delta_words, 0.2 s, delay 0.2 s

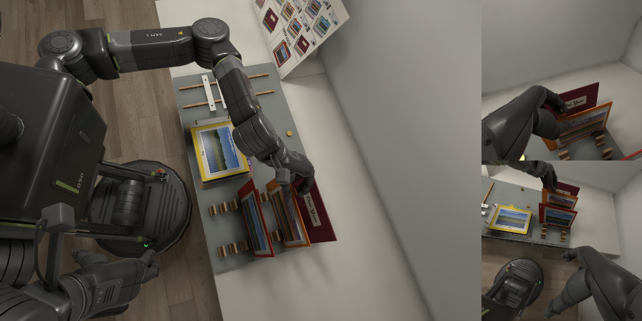R -177 489 -21, -41 88 26, 89 44 -9, 96, tips 15 -12 123, 23 106 124, 6 106 125, -10 40 66, -22 39 60. L 195 613 127, 11 87 -49, -96 -3 -26, 12, tips 15 -34 124, 24 -61 125, 6 -61 126, -10 -40 66, -22 -39 60. Base. Camera 1592, 9 94 32, 100 -9 0

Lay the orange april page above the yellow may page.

R right 0 tipaway 0t500500500m500500500r500500501l501500500 L left 5 down 2 away 3 tipnear 1 tipleft 4 close 1t500500500i500500500m500500500r500500500l501500500 B500500500
